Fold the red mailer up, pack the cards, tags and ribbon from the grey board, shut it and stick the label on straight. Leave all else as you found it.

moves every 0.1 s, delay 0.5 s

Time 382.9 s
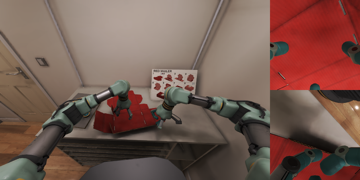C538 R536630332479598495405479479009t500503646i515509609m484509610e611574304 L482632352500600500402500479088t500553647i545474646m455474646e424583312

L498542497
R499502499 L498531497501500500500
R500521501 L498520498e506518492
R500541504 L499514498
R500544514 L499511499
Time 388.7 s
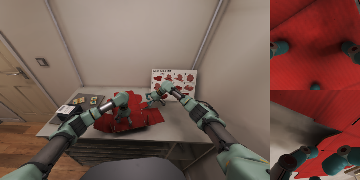C538 R528644392451586515415456473010t500499647i517509609m484509609e581589317 L480653353501600500402501479089t500552647i546475647m453473646e427599307

R467505493t500495502 Lm501500501
R467512493501500498500
R467519493501500494500 Lt500502500m501500501
R470528494502500490500
R475527494503500488500 Lm502501501
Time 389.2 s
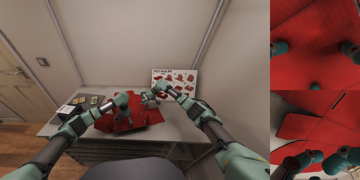C538 R516639389450586514415455472012t500505644i517509609m484509609e578589319 L481653353501600500402501479089t500552647i546474647m453472647e427599307

R489501495
R505470496501500495500e509481506
R523450496499500498500e527471506 Lt500502501
R536451494496500499500
R550468492492500500500 Lm502502501
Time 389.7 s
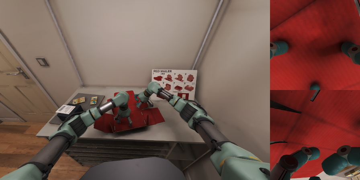C538 R503645387454588514413459472009t500500646i517509609m484509609e569591320 L481653353501600500402501479090t500552646i546474647m454473647e427599307

R561485491489500500500 Lt500502500m503501500
R568497490487499501500 Lt500500499i498499500
R571502489486499501500 Lt500494500i493506500m507504500
R571504488487499501500 Lt500489499i487510499m513507499
R570508486488500500500 Lt500487500i485511499m515508499
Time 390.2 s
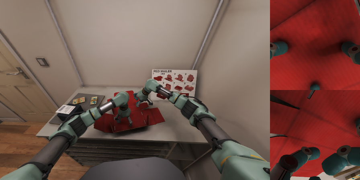C538 R507636385462591515410467472009t500500646i517509609m484509609e576583321 L481653353501600500402501479090t500553647i545472647m454473647e427599307

R566518484490500500500 Lt500488499i486510499m513507499
R560529481493500500500 Lt500494500i492506500m506503500
R554539479 Lt500497500i498503501m499499501
R546543479 Lt500500501i501500501m497498501
R532541484 Li503499501m496497501
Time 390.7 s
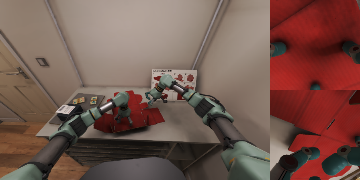C538 R531634380461592500411462477009t500500646i517509609m484509609e587581318 L481653353501600501402501479090t500553646i546471646m455475646e427599306

R516534490 Lt500501500m495497501
R501521495 Lt500502500i504498501m494496501
R491510496
R487503496 Lt500502501i505498502
R487500496 Lm493496502
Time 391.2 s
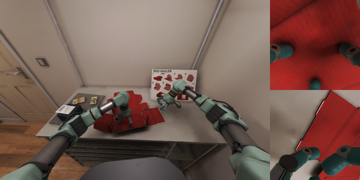C538 R555646373460591492411459481009t500500646i517509609m484509609e598586310 L481653353500600501402500479074t500548646i538477645m463479645e427599307

R490497497 Lt500503501
R494495499
R495496499t500500501 Lm494496501
Rt500502500 Li506497501
hold
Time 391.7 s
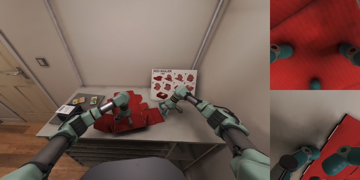C538 R557654370460591492411459481009t500500646i517509609m484509609e599590308 L481653353500600501402500479074t500548646i538477645m463479645e427599307

hold
R501499500t500503498 L498512497
R503496502500500500500t500504498 L497513497m495497501
R499480506502500500500 Li506497502
R491465512504500499500
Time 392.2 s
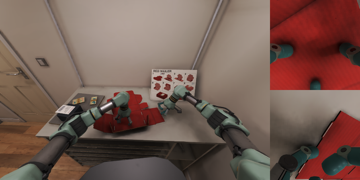C538 R556654370461592492410460481010t500498648i517509609m484509609e599590308 L481653353500600501402500479076t500549646i538477645m461478646e427599307

R476465524508500499500t500499500
R462477535512500499500
R452490543514500500500
R449498546516501500500
R454509542514501500500
R462519535513500499500
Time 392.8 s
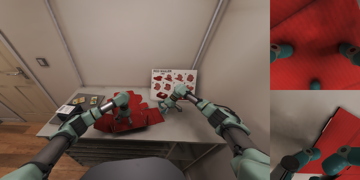C538 R556649372461592493410460480010t500502646i517509609m484509609e599588309 L481653353500600501402500478076t500549646i539477645m461477645e427599307

R475527523
R485528511
R486520502
R482508497e491503501
R477496494e495499502
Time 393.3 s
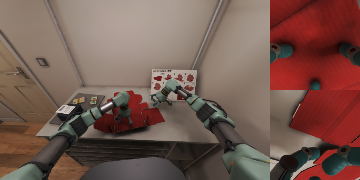C538 R539644388461592510410465474009t500500646i517509609m484509609e586587316 L481653353500600501402500478076t500549646i539477645m461477645e428599307

R474487494e496495503
R473479494e496492504
R472474494
R469474493
R466478492
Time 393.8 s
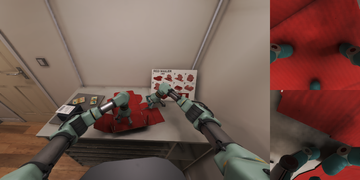C538 R531653393462591516410467471009t500500646i517509609m484509609e577591318 L481653353500600501402500478076t500549646i539477645m461477645e428599307

R462486491
R460493491
R461503491
R462512492t500502500
R466521492
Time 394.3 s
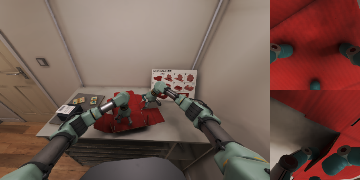C538 R521646391462591516410467471009t500499647i517509609m484509609e576588319 L481654353500600501402500478076t500549646i539477645m461477645e428599307

R472523493
R486501494t500501499
R502472495
R519452496499500500500
R534450495496500500500
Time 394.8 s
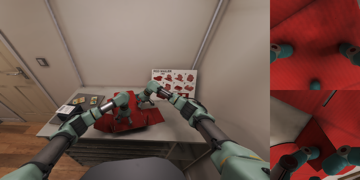C538 R506644388462591516410467471010t500499647i517509609m484509609e569588321 L481654353500600501402500478076t500549646i539477645m461477645e428599307

R548465493493500501500t500499500
R560482491489500501500
R567495490487500501500
R571502489486499500500
R571505488487499500500
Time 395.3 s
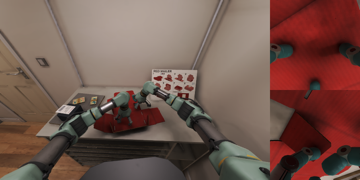C538 R502642385462591516410467471010t500501646i517509609m484509609e569588321 L481654353500600501402500478076t500549646i539477645m461477645e428599307

R570508487487499500500
R566517485490500501500
R561528482493500500500
R554539479496500500500
R547543479
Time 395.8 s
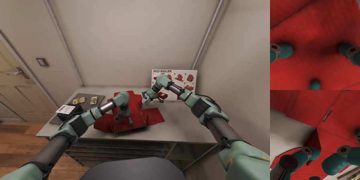C538 R525634382461592504410463476009t500500646i517509609m484509609e583582319 L481654353500600501402500478076t500549646i539477645m461477645e428599307

R533541484
R518535490e504514492
R502523494
R493512496
R487503497
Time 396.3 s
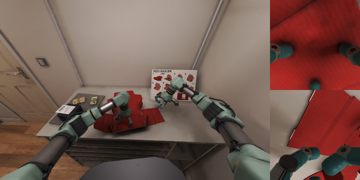C538 R551642375460592492411460480009t500500646i517509609m484509609e595584313 L481654353500600501402500478076t500549646i539477645m461477645e427599307

R486500497
R489498498t500500501
R493496498
R495496499
hold
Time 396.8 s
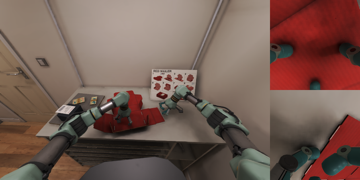C538 R558654371460591491411459480009t500500646i517509609m484509609e598590308 L481653353500600500402500478076t500549646i539477645m461477645e427599307

hold
Rt500503498
Rt500504498
hold
R496499499t500505497
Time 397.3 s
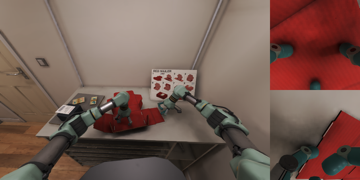C538 R555654370461592492411460481010t500498648i517509609m484509609e598590308 L481653353500600500402500478076t500549646i539478645m460478645e427599307

R494498498
R493496498499500505500 L497513496
R494492498497500512500t500506496
R495489498496500517500t500508496
R494486498496500518500t500509495
R491484498497499514500t500510495
R487483497t500511494
R483482496t500511494
R479482495t500512494
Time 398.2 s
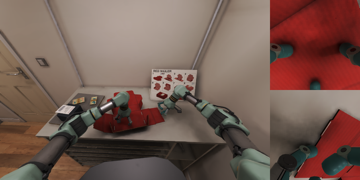C538 R555653370458590491412457481012t500495649i517509609m484509609e598590308 L481653353500600500402500478076t500549646i539478645m461478645e427599307

R474483494499500501500t500511494
R471486493500500498500
R481491496501500494500t500503499
R500497500502500491500t500497503
R518503505502500488500t500498503
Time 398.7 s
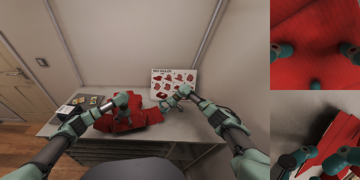C538 R554647370444582488420443483011t500498647i517509609m484509609e599589308 L480653353500600500402500478076t500549646i539478645m460478645e426599306

R530507507502500487500t500496503
R529512507502500488500t500492505
R522518505502500491500t500491505
R511524502
R504529501
